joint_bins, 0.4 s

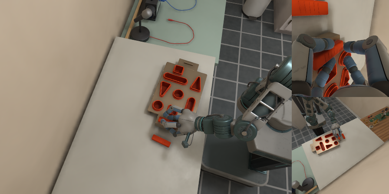R joints -1 -67 10 132 50 12 95, 580 214 78, 77 -7 -63, 38 -74 55, 33, tips 0 -30 157, 22 0 155, 0 22 155, -28 0 157. Torso joints 543. Base. Camera 584 532 961, 12 -41 -91, -95 -32 1

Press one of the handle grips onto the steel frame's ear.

128 128 129 128 128 127 129 45 128 128 128 128 128 128 128 128 128 128 127 128 128 128 128 128
